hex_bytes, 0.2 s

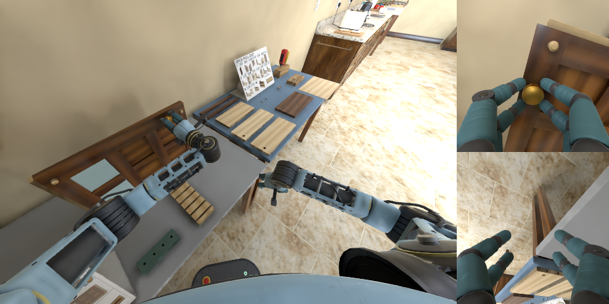R 187 604 316, 8 94 34, -97 -1 24, 59, tips 19 -38 131, 19 38 131, -19 38 131, -19 -38 131. L -225 370 463, -75 0 66, 18 96 20, 19, tips 18 18 131, 19 -17 131, -19 -18 131, -19 18 131. Base. Camera 1461, 0 77 64, 100 0 0

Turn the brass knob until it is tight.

80080080080080080077F8008008008008008008008008008008008007F77FE7FF7FD7FF7E8D3C800800800800800800800800800800800800800800800
